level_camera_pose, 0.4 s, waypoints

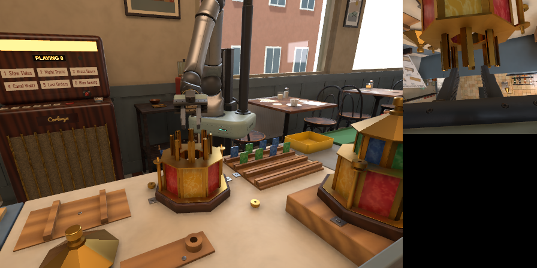R -35 175 618, 3 50 -87, 100 0 4, 34. Base. Camera 362, -1 32 95, 100 2 0
R491544404503550413600500504034 B500500500

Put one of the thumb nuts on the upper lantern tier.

R488534403505554416600505509034
